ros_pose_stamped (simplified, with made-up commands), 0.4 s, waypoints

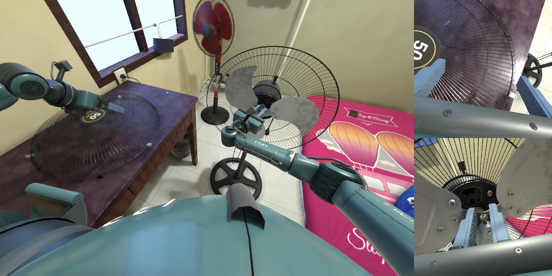R 623 -112 879, 84 -55 2, -55 -84 -1, 20. L 438 458 932, 61 -2 -79, 1 -100 4, 110. Base. Head 11 49. Camera 106 16 1244, 65 13 -75, 20 -98 0
right_pose: {position: {x: 0.6235, y: -0.1119, z: 0.8786}, orientation: {x: 0.669, y: -0.203, z: 0.686, w: 0.202}}
right_gripper: {position: 0.0199}
left_pose: {position: {x: 0.4384, y: 0.4580, z: 0.9325}, orientation: {x: 0.946, y: 0.010, z: 0.323, w: 0.016}}
left_gripper: {position: 0.1097}
base: {forward: 0.0000, left: 0.0000, turn_left: 0.000}
head: {pan: 0.201, tilt: 0.850}

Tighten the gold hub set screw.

right_pose: {position: {x: 0.6234, y: -0.1129, z: 0.8786}, orientation: {x: 0.680, y: -0.159, z: 0.698, w: 0.158}}
right_gripper: {position: 0.0267}
left_pose: {position: {x: 0.4385, y: 0.4581, z: 0.9322}, orientation: {x: 0.945, y: 0.003, z: 0.327, w: 0.015}}
base: {forward: -0.0001, left: 0.0000, turn_left: 0.000}
head: {pan: 0.201, tilt: 0.847}
